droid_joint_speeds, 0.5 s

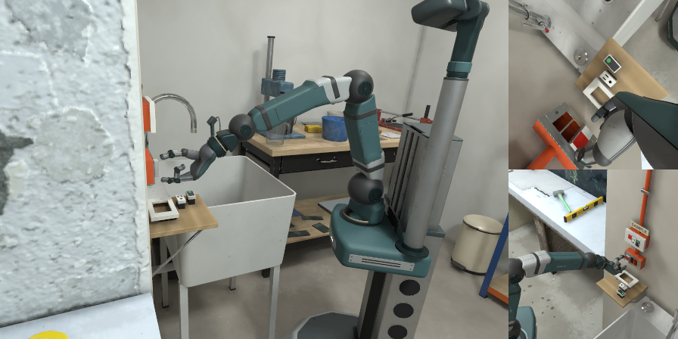R joints -25 11 105 12 168, 643 267 146, 85 53 -2, 7 -14 -99, 35, tips 15 12 124, 15 81 126, 6 44 74. Torso joints 492. Base. Camera 290 1027 437, 14 -93 -33, -98 -16 6

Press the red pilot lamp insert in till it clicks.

[0.01, 0.10, 0.04, -0.14, 0.00, 0.63, 0.000, 0.000, 0.000, 0.000, 0.000, 0.000, 0.000, 0.000, 0.000, 0.000, 0.000, 0.000, 0.000]
